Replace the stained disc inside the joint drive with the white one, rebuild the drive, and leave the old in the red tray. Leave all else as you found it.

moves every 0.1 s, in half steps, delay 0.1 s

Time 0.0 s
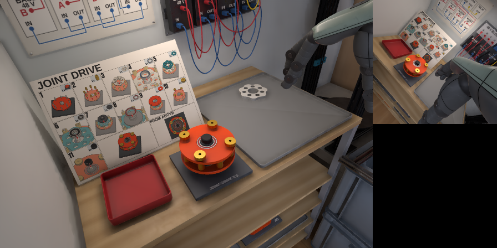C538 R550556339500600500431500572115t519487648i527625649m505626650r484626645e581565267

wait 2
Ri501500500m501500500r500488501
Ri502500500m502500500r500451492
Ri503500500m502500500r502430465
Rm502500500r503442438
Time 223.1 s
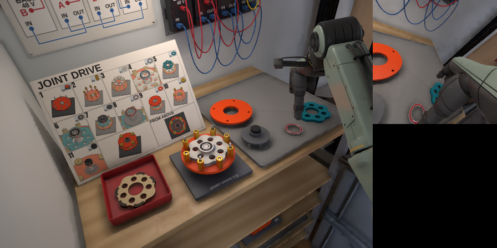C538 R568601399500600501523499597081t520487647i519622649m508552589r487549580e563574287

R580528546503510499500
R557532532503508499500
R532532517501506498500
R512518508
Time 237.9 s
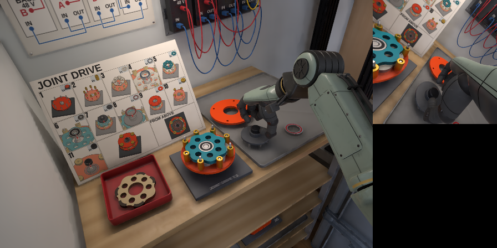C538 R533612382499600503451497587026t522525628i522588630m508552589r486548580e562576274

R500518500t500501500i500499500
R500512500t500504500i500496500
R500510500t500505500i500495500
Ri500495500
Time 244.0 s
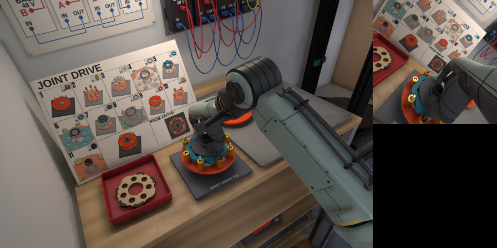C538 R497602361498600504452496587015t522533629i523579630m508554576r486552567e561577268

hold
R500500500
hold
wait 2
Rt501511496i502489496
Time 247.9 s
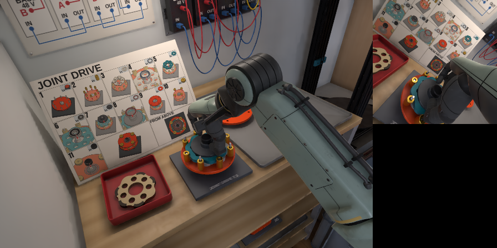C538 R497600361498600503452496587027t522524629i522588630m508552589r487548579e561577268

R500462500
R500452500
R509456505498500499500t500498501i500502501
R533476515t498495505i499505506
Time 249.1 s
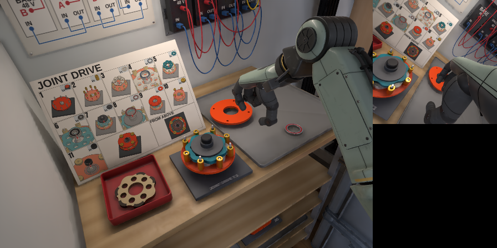C538 R531594375498600502451497587035t520519635i521593636m508552590r487548579e562576273

R583534534
R583534534
R582534534
R579536535501500498500
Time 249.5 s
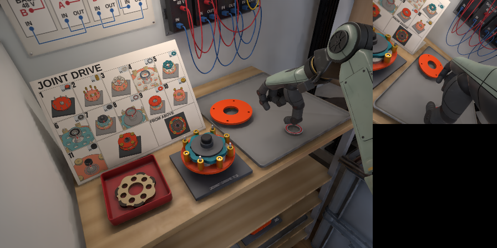C538 R549601383498600502451497587035t520519635i521593636m508552590r487548579e564576277

R572540530
R549540518
R525534508
R508518503
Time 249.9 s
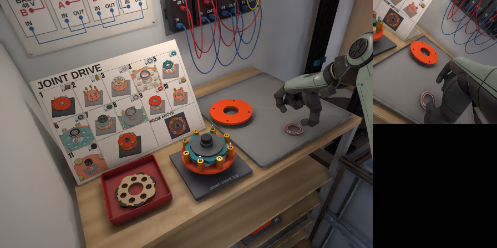C538 R562610388498600502451497587035t520519635i521593636m508552590r487548579e566575282

hold
hold
R500520500
R502538501
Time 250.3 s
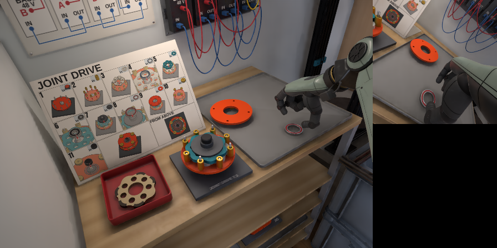C538 R563611389499600503451497587035t520519635i521593636m508552590r487548579e566575281

R503540499
R501536498
R500528500
R499516502t501502496i500499497
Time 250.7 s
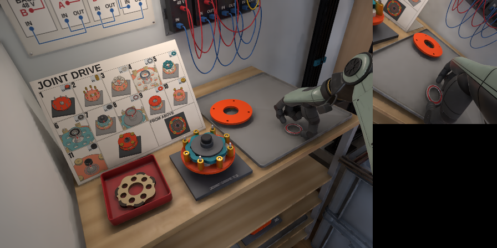C538 R563620388498600502451497587035t520519635i521593636m508552590r487548579e566576280

R500510500t502506494i501495494
R500508500
Ri501496497
Rt499497502i500496500
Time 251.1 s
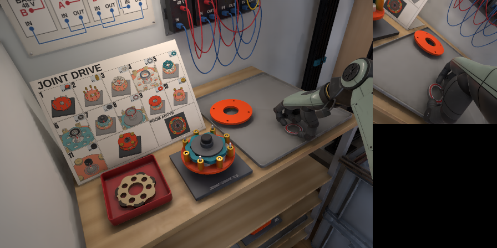C538 R563622388499600503451497587027t522524629i522588630m508552590r487548579e566576279

Ri500499500
Rt499500501i500498499m500500499
Rt500504500i501497498m500500497r500500497
Rt500505500i501496499m500500496r500500496
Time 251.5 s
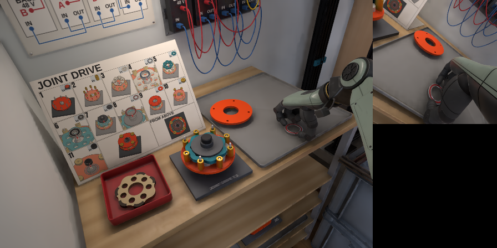C538 R563622389499600502451497587028t522522631i522587630m508552589r487548579e566576280

Rt500505500m500500496
R500492500t500506498i500495499m500500496r500500497
R500482500t500506497i500494498m500500496r500500497
R500468500m500500496r500500497
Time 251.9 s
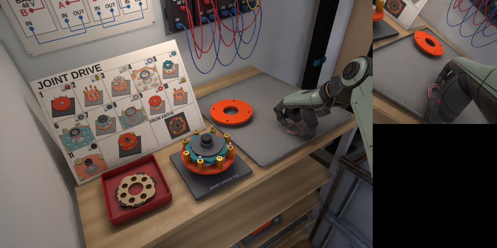C538 R563621388499600502451497587027t522523631i522586630m508552583r487549575e566576280

R498458499m500500496r500501497
R485448493m500500496r500501497
R466442487
R442446477498498499500m500501497r500501497
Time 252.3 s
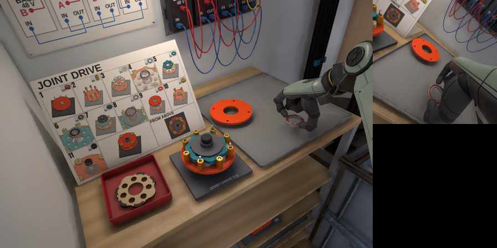C538 R561611387499600503451497587027t522523630i522586630m508552578r487550571e566576280

R424452468
R417456464
R417456464i501494498m500501499r500502499
R417456466
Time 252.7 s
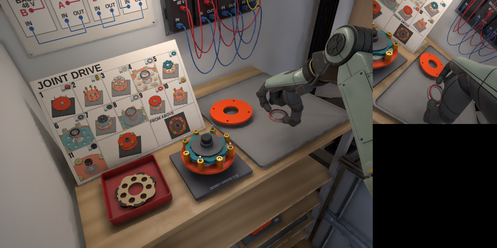C538 R545600380499600503450498587028t522523630i522586630m508553576r487550568e563576276

R415460465
R411468464
R409478463499500502500
R410490461
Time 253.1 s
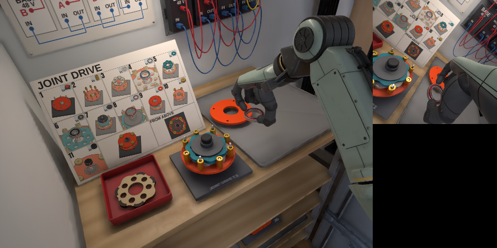C538 R525592373499600503451498587028t522523630i522586630m508554575r486552567e561576274

R410498461
R410502461
R411504462
R428504470
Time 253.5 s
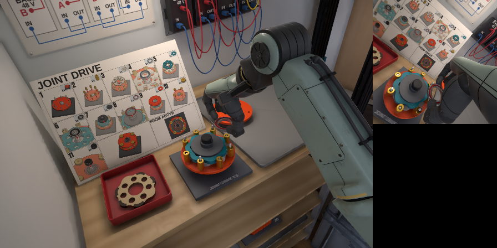C538 R505592364499600502451498587028t522523630i522586630m508554575r486552567e560577272

R448502478
R474500489
R492500497
hold
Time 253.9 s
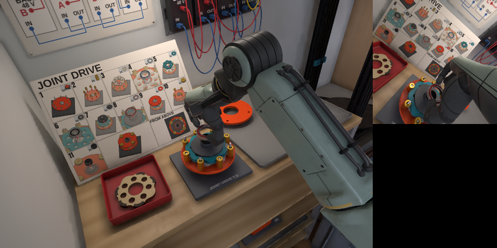C538 R496592360499600502451498587028t522523630i522586630m508554575r486552567e558576272

hold
hold
R500504500
R499508502
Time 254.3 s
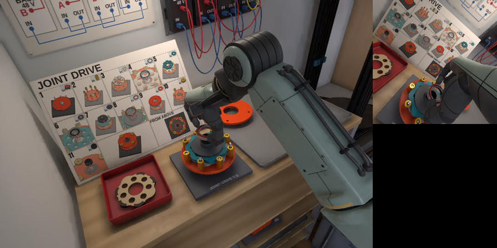C538 R496593360499600502451497587028t522523630i522586630m508554575r486552567e558576272

R499512502
R500512500
R500510500
R500510500
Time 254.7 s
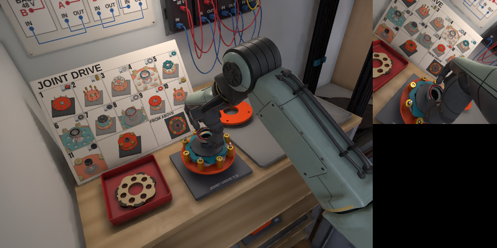C538 R496595360499600502451498587028t522523630i522586630m508554575r486552567e559577271

R501510498
R501512498
R500512500
R500510500
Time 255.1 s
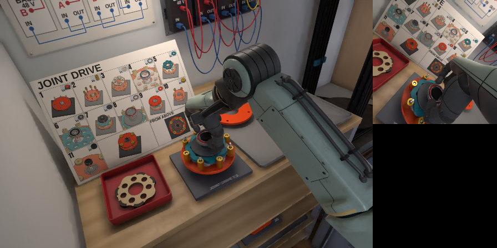C538 R496598360499600502451498587028t522523630i522586630m508554575r486552567e560577270

R500510500
R500510500
R500510500
R502510501
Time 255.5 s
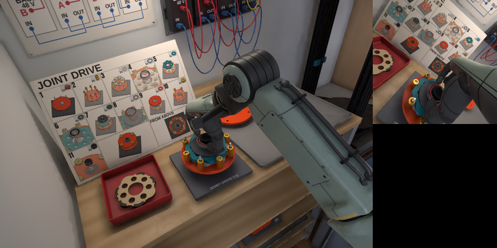C538 R496600360499600502451497587028t522523630i522586630m508554575r486552567e560577270

R502510501
R500506500
hold
hold
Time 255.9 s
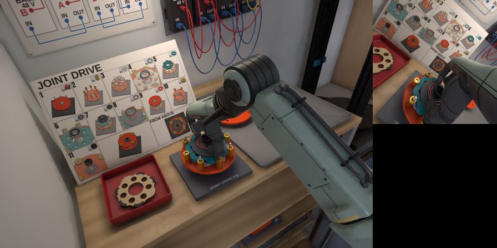C538 R496602360499600502451497587028t522523630i522587630m508554575r486552567e561577269

hold
R498500499t500504499i500495498
Rt500501500i500498500
Rt500499500i500501500
hold
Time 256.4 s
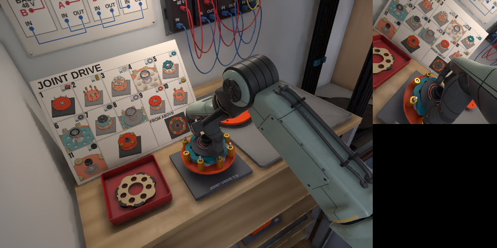C538 R495602360499600502451497587028t522523630i522587630m508554575r486552567e561577269

Rt500498500i500502500
Rt499497502i499504502m500499505r500498504
Rt497496505i498506506m500498509r500497508
Rt499498504m500498509r500497508
